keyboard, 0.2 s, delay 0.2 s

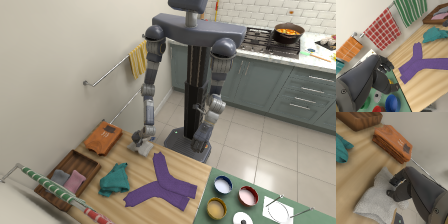R -276 1071 650, 0 100 -1, -90 0 44, 7, tips 15 32 125, 21 54 126, 5 55 126, -13 49 122, -28 49 110. L 109 816 476, -11 98 -14, 58 18 79, 47, tips 15 -16 125, 21 -78 125, 4 -78 125, -13 -78 122, -28 -80 109. Base. Camera 1899, -4 75 66, 100 6 0

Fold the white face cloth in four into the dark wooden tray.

R> r9 w1 x6 L> x1
